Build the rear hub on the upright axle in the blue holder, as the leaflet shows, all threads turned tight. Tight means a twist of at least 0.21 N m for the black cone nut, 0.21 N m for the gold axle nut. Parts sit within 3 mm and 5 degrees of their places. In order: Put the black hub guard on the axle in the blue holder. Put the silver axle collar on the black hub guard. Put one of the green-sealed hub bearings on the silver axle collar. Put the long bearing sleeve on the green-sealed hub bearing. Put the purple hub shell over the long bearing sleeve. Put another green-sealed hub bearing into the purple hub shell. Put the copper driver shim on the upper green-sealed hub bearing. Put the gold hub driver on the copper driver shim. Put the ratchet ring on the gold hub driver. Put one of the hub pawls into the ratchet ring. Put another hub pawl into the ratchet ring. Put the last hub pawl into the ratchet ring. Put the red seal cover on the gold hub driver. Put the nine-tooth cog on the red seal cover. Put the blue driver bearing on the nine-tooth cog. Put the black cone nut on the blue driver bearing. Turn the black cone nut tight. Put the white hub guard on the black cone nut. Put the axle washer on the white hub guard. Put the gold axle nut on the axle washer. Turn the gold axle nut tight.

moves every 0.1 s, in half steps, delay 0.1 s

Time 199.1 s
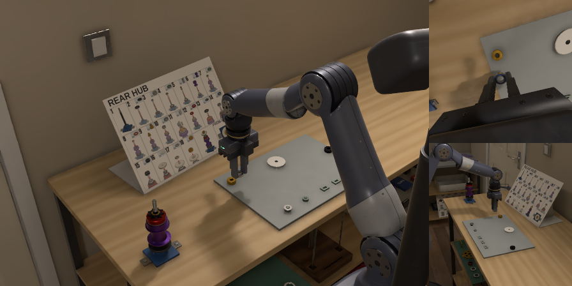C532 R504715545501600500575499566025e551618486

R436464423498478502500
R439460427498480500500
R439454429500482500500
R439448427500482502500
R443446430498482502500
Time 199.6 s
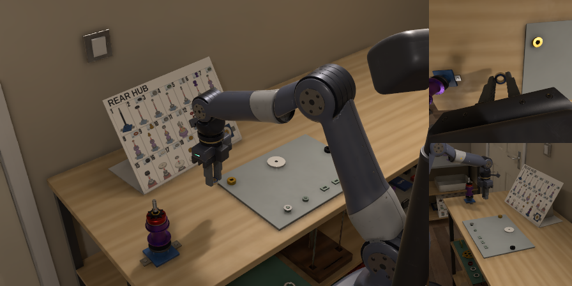C532 R486703524500600500561500579025e547615475

R443446432498482500500
R441446432500480500500
R441446430500480500500
R441446430498482500500
R441452430498482500500
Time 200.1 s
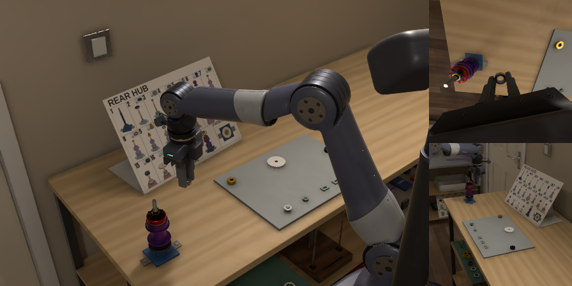C532 R470689506500600500546500589025e542615467

R437462427500480502500
R439474427500480502500
R452492441500484500500
R468508461500490500500
R484510480498494502500
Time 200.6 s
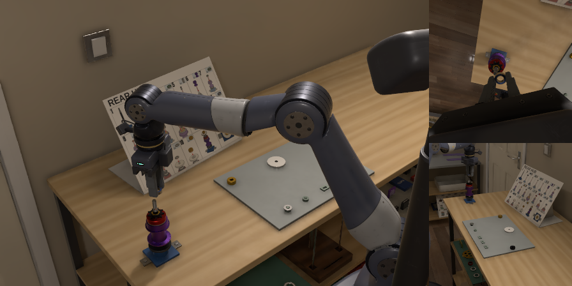C532 R455684489501600500532500595025e534618462

hold
R504498500500500500500
hold
R502502500
R502520500498500496500
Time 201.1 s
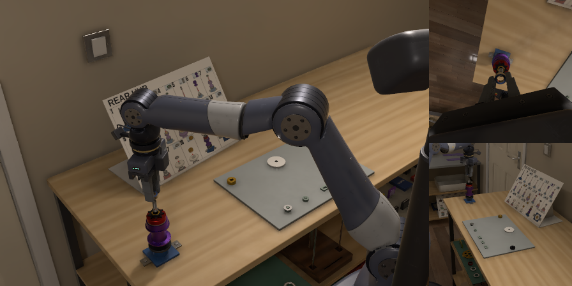C532 R454685488500600500531500595025e534619462

R504538502497500490500
R502544502495500485500
R502540502495500485500
R502528500497500490500
R504514500
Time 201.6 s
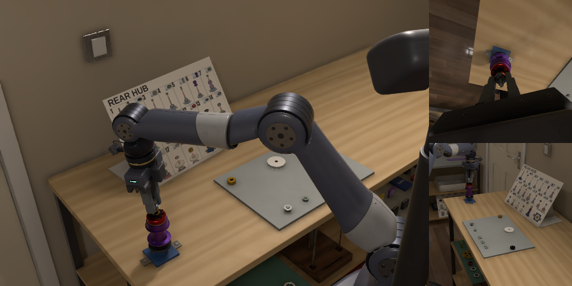C532 R454695488512599496531500595025e526625464

R504504498
R508500499500500504500
R504502498503500514500
R502504500508500523500
R500500500506500517500
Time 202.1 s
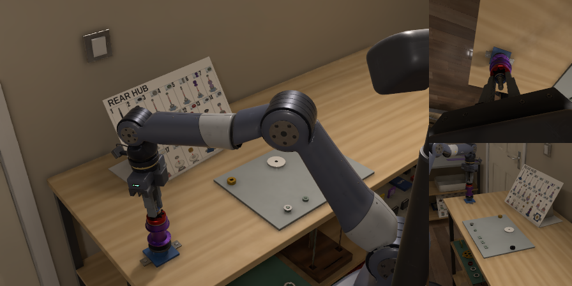C532 R455697488501600499531500595025e531621463

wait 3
R502500500
hold
hold
R502500500500500500511
hold
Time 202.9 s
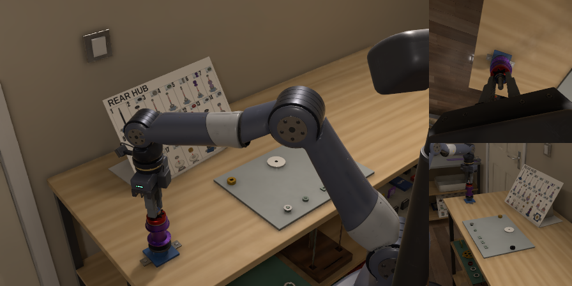C532 R454697488500600500531500595026e532620462

hold
hold
R504494498
R515476495
R529460493500500500506
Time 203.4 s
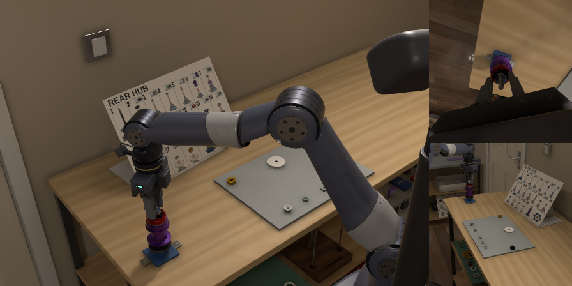C532 R456694488501600500530500595036e533619462

R557452496
R578458506
R585478529
R583500553
R578512566
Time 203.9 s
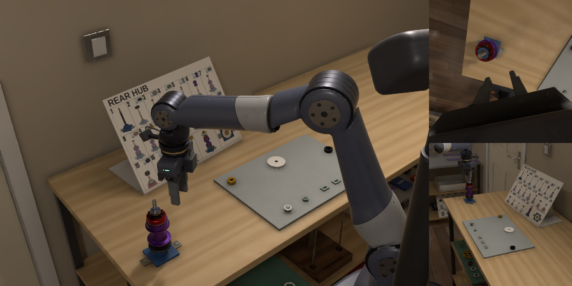C532 R476689495500600500531500595042e549610461

R575516570
R575518570
R575518570
R575518568
R577518570502502500500
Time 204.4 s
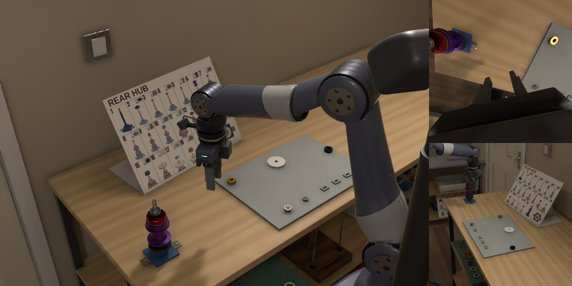C532 R494693512500600499530501595042e558608465

R575518570
R573516570
R575516570
R573518568
R573518568
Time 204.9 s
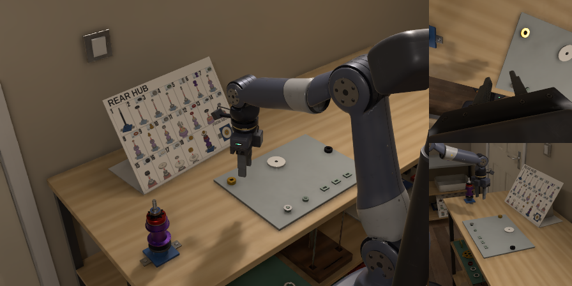C532 R515698531500600500531500595042e564608471

R575518570
R575518570
R575518570
R573518570
R573518568
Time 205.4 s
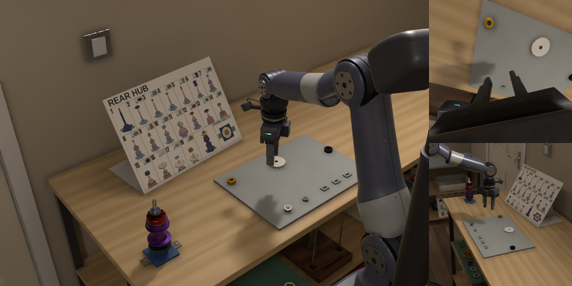C532 R537704552500600500531500595042e568611481

R573516568
R575518570
R573518568
R573518568
R573516568
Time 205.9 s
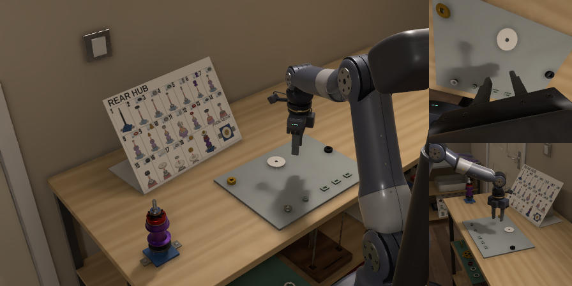C532 R555709570500600500531500595042e573617495

R573518568
R573518570
R573518570
R574520566
R568524561
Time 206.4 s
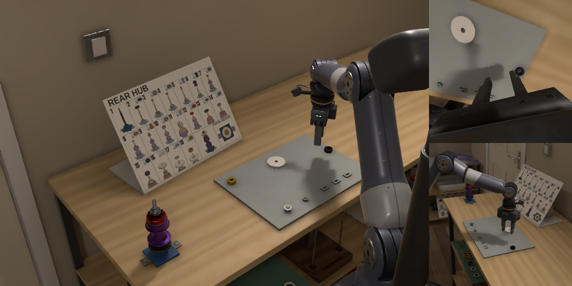C532 R575714589500600500531500595042e580628509

R546532543502502500500
R526536523
R509522507
hold
hold
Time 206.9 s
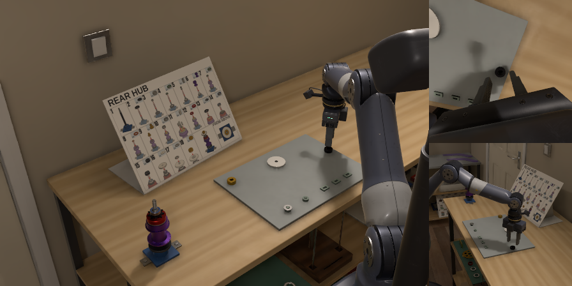C532 R582721595500600500532500595042e583635515

hold
R500516498
R500532498
R500534498
R500526498
R500518498
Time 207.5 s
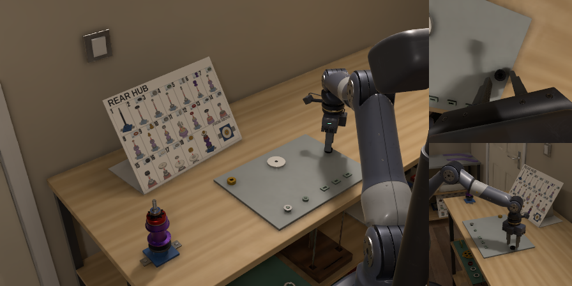C532 R582727595500600500532500595042e583637517

R500512498
hold
hold
R500498498500500500460
R500498498500500500460
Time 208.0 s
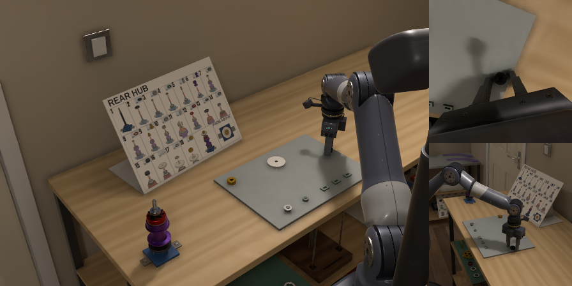C532 R582729595500600500532500595038e583637518

R500498500500500500462
hold
R500498498
hold
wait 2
R500478498
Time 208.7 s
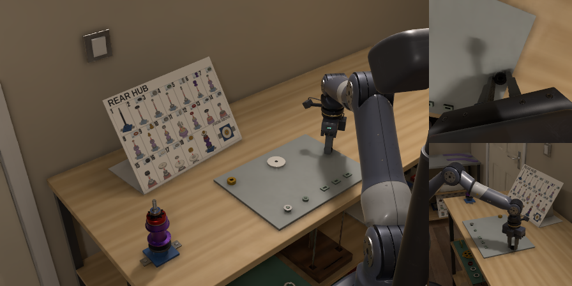C532 R582729595500600500532500595027e583637518

R497458494500496500500
R474454475500484500500
R446464454500470500500
R428476440500460500500
R424490434500456500500
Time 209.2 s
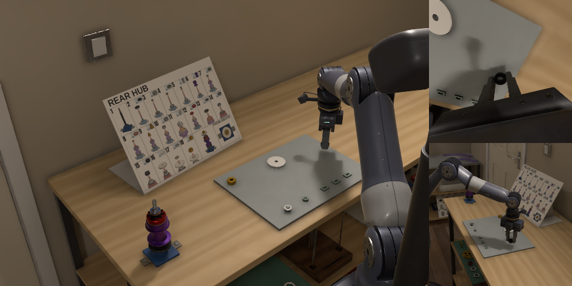C532 R572720587500600500513500599027e579628510

R421496430500454500500
R421494430500454500500
R421494432498454502500
R421496432498456502500
R422496434500456500500
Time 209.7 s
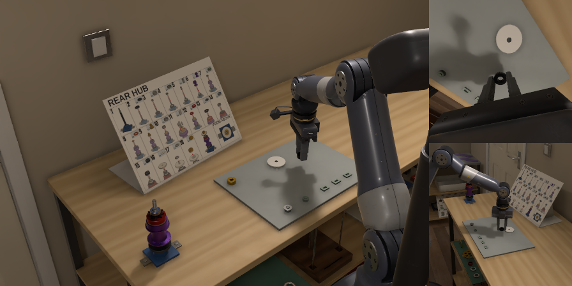C532 R552719570500600500473500596027e570619498

R422496434500454500500
R423496432500454502500
R421494432500454502500
R421492432498456500500
R423490432498456500500
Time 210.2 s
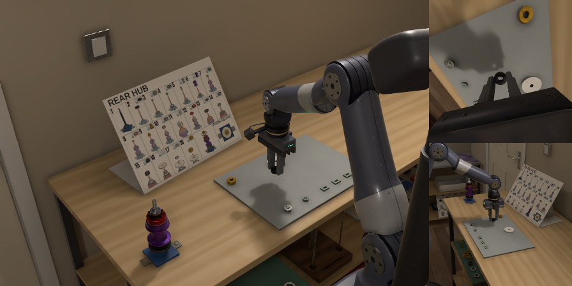C532 R530718552500600500435500576027e562615487

R423484432500454502500
R424478434500456502500
R424474436500456500500
R424468436500456500500
R426462436498458502500
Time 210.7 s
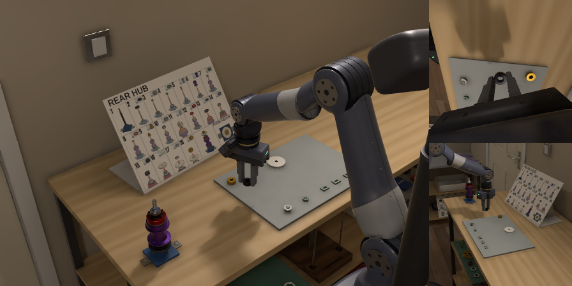C532 R509713534500600501409500542027e555612477

R428460436498458502500
R430454439500458500500
R432450441500460500500
R433446443498462502500
R433446443498460502500
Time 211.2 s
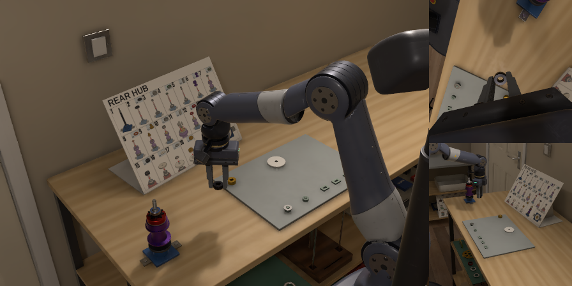C532 R489701517500600500400500504027e551611469

R433446443500460500500
R434448441500462500500
R432450441498460502500
R432454441498460502500
R428462438500458500500
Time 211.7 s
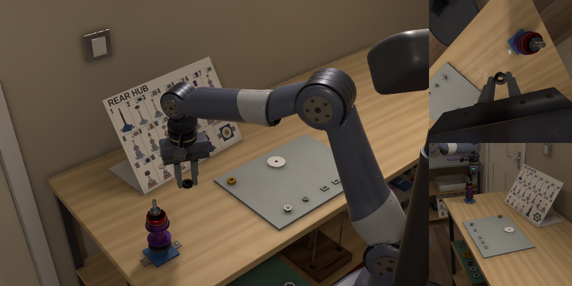C532 R470687501500600500406500466027e543614464

R430474439500458500500
R445494452500468500500
R463508468500478502500
R484510484498488502500
hold
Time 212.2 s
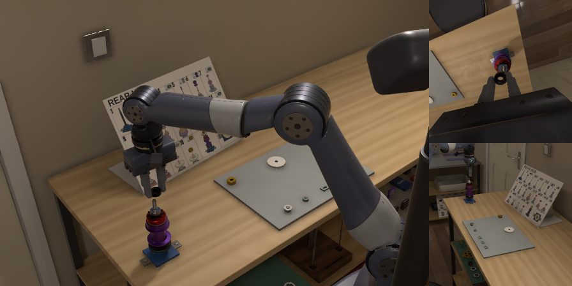C532 R454684488500600500420500440027e534619462

hold
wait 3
R504498500
R506498503
hold
hold
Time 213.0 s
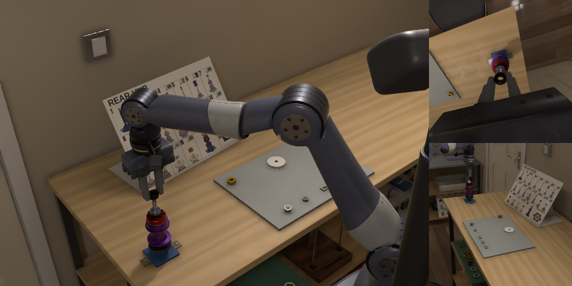C532 R455684489500600499420500440027e534619462

hold
R502514498
R502530498
R502536500
R502532500
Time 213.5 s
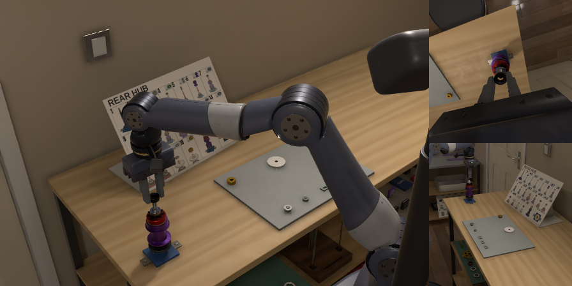C532 R455689488500600499420500440027e533619462

R502522500
R504514500
R504506500
hold
hold
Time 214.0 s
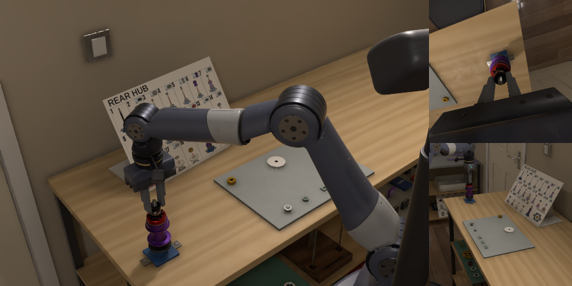C532 R454694488500600499420500440027e533619462

R504502500502544500500
R504502500502586500500
R504502500500602498500
R502500500500604498500
R502500500500606500500
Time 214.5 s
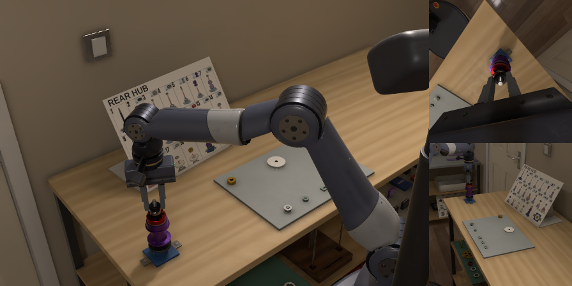C532 R455694488500600500401500515027e533619462

R502500500500606500500
R502500500500604500500
R502500500500602500500
R502500500500604500500
R502500502500604500500
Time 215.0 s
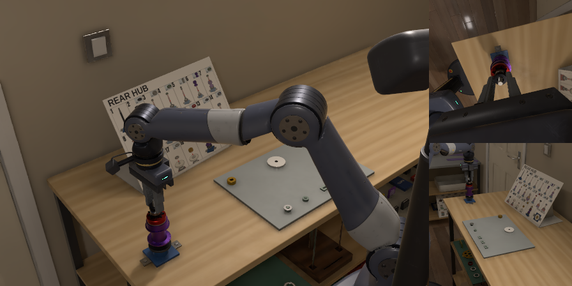C532 R455694488500600500449500586027e533619462

R502500502498604500500
R502500502500602500500
R502500502500604498500
R502500502500604500500
R502500502500602500500
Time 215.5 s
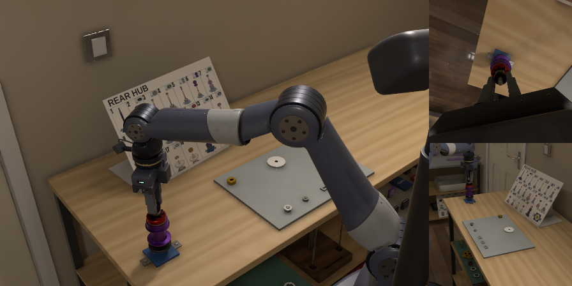C532 R455694488500600499551500586027e533619462

R502500502500602500500
R502500502500602500500
R502500502500602500500
R502500502502604500500
R502500502502604500500
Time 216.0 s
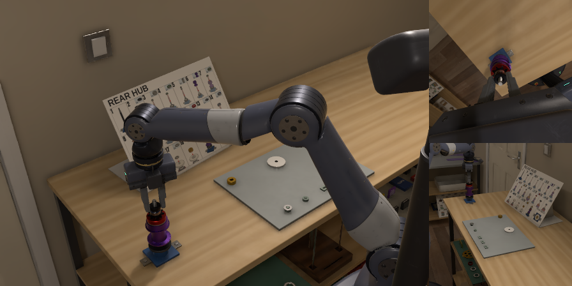C532 R455694488500600499599500515027e533619462

R502500502500602498500
R502500502500602498500
R504500502500602500500
R504500502500602500500
R504498502500602498500
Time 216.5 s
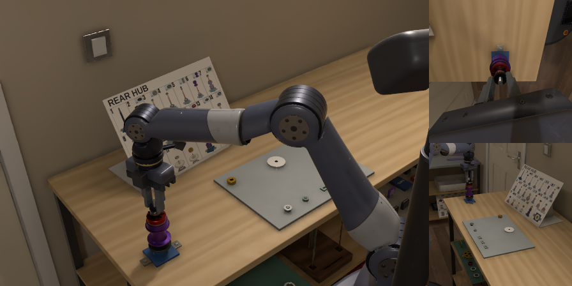C532 R454694488500600499561500421027e533619462

R504498502500602498500
R504498502500602498500
R504498502500598498500
R504498502500562500500
hold
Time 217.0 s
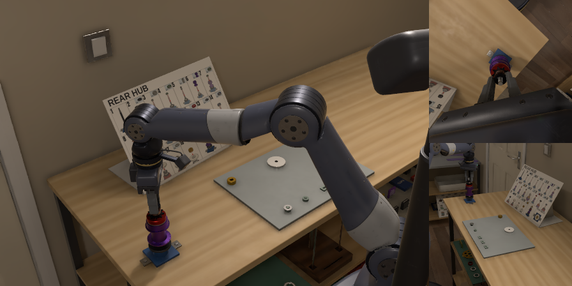C532 R454694488500600499491499400027e533619462

hold
hold
R504498502500500500510
R504498502500500500508
hold
hold
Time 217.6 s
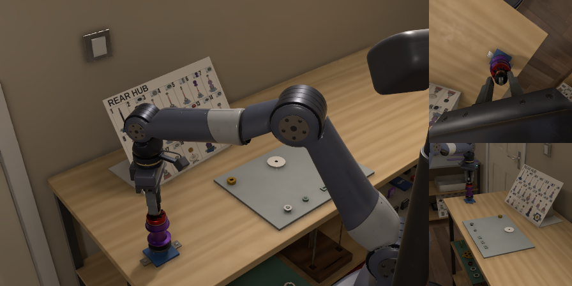C532 R455694489500600499489499401035e533619462

R502498498500474500500
R502498498500430500500
R502500500500400500500
R502498500500392502500
R502498500500392502500
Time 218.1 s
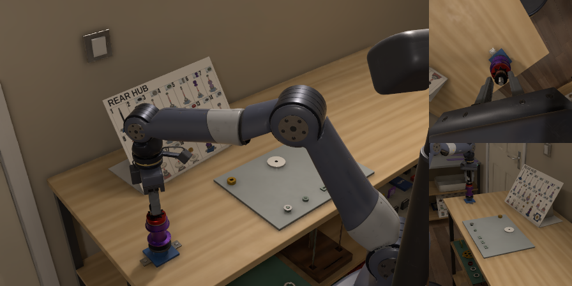C532 R454694489500600499543499410035e533619462

R504498500500390500500
R504498500500390500500
R502498500500390502500
R502498500500390502500
R502498500500390500500
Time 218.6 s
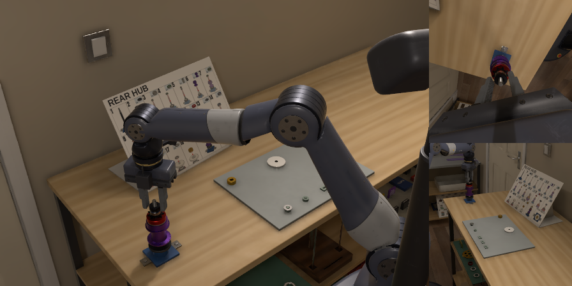C532 R454694489500600500600500492035e533619462

R502498500500390500500
R504498500500390500500
R504498500500390500500
R502498500498390500500
R502500498498390500500
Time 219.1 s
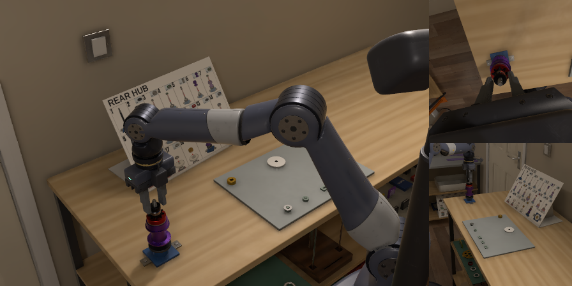C532 R455694489500600500557500582035e533620462

R504500500500390502500
R504498500500392502500
R504498500500390500500
R502498500500392500500
R502498500500392502500
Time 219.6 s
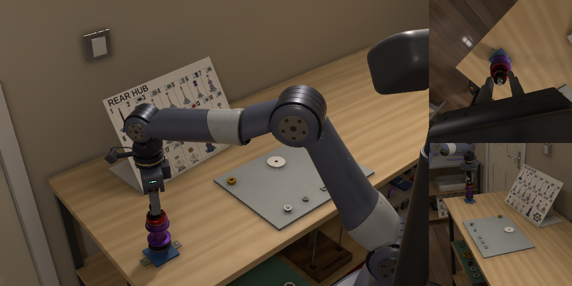C532 R455694489501600500449501586035e533620462

R502498500500390502500
R502498500500390500500
R502498500500388500500
R504498500500390502500
R504498500500390502500
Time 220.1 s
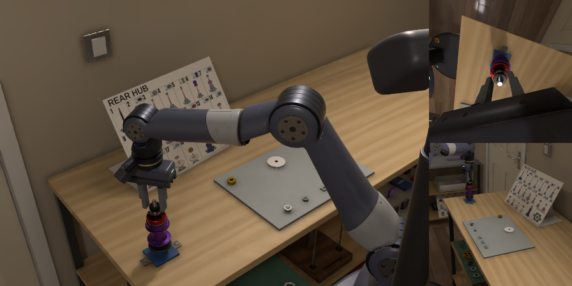C532 R455694489500600500400500500035e533619462

R502498500500390500500
R502498500500390500500
R502498500500390502500
R502498500500416502500
R504498500500460500500
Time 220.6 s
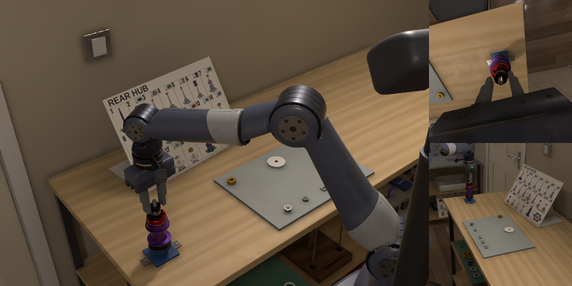C532 R454694489500600500440500420035e533619462

hold
hold
R502498498500502500465
hold
hold
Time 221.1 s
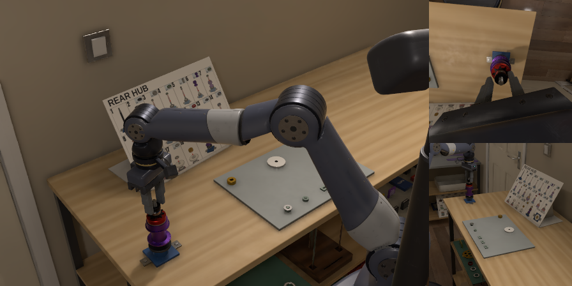C532 R455694488500600500448500415028e533619462

hold
R504498502500524500500
R504498502500568500500
R504498502500600500500
R502498500500610500500
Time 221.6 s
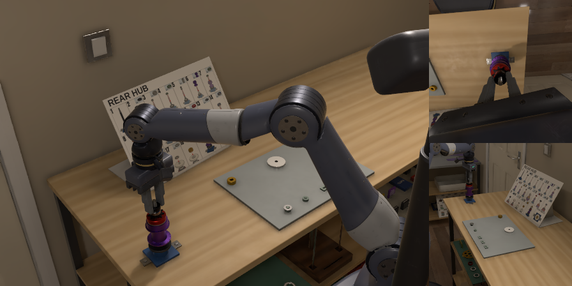C532 R455694488500600499416500445027e533619462

R502498500500612500500
R502498500500612500500
R502498502500610498500
R502498502500610498500
R502498502500610500500
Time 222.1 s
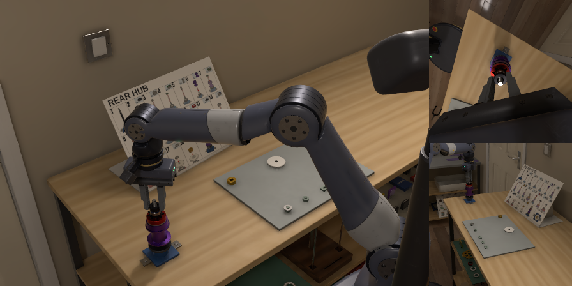C532 R455694488500600499410501544027e533620462

R502498502500610500500
R502498502500610498500
R502498502500612498500
R502498502500612500500
R502498502500610500500
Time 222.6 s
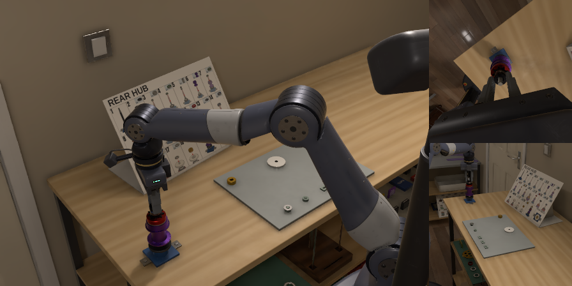C532 R455694488500600499483501599027e533619462

R502498502500610500500
R502498502500610500500
R502498502502610500500
R502498502502610498500
R502498502500610498500
